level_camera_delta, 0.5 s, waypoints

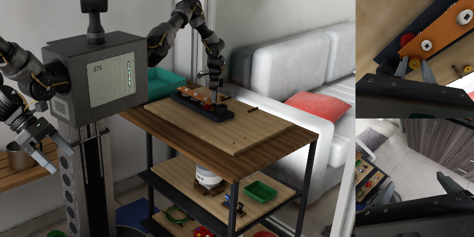R -312 576 936, 68 71 -18, -11 -15 -98, 110. L 197 847 1985, 0 100 0, 24 0 97, 34. Base. Camera 943, 0 44 90, 100 0 0

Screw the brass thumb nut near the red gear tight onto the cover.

R500500500 L500500500500419500486 B500500500
